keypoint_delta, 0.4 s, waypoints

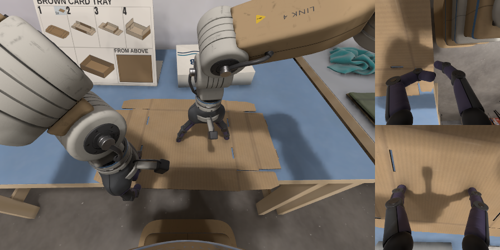R 48 418 277, 0 100 1, -100 0 -6, 126, tips 0 -75 146, 0 74 147. L -117 386 119, 0 100 0, -2 0 -100, 0, tips 0 0 147, 0 -12 108. Base. Head 0 52. Camera 1234, 0 79 61, 100 0 0

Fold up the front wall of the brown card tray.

R500509498493499497509499497t500507502i500491503 L507530497499501499499501499i500500500
